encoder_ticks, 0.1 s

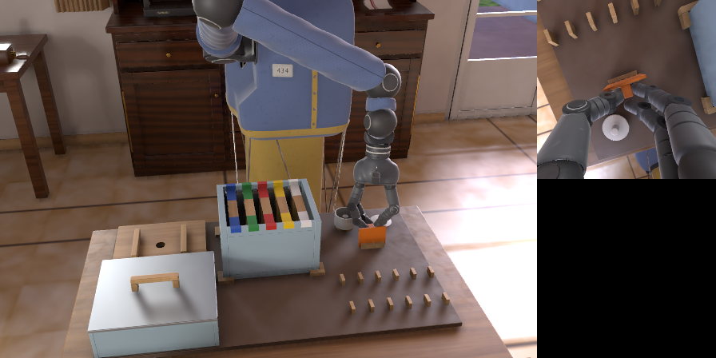R joints 118 5 -117 107 -65 6 -58, 719 104 64, 25 -6 -97, -37 -93 -4, 3, tips 0 -14 176, 15 16 178, -15 7 176. Torso joints 508. Base. Camera 1803 -281 893, -84 9 -53, 11 99 -1
3395,2107,712,3269,1311,2116,1386,3,0,-14,176,15,16,178,-15,7,176,508,0,0,2048

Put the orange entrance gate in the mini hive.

3407,2111,720,3272,1304,2128,1384,0,0,-8,174,15,9,175,-15,5,175,508,0,0,2048
